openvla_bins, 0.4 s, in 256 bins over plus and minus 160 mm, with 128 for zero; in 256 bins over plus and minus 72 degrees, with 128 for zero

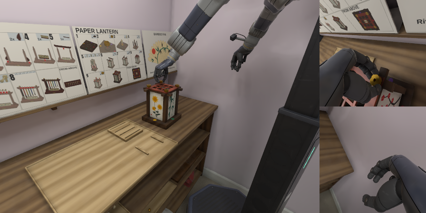R 452 -226 938, -3 91 42, 3 -42 91, 34, tips 15 23 125, 24 71 126, 6 71 125, -10 40 67, -21 39 60. L 8 -166 1003, -3 91 41, 98 -6 21, 17, tips 15 -31 124, 24 -64 125, 6 -62 125, -10 -40 60, -21 -40 54. Base. Camera 498, 3 -91 -41

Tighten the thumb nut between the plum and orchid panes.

128 128 128 128 128 128 90 128 128 128 128 128 128 128 128 128 128 128 128 128 128 128 128 128 127 126 200 160 6 128 127 127 128 128 128 128 128 128 128 127 126 127 127 126 128 128 128
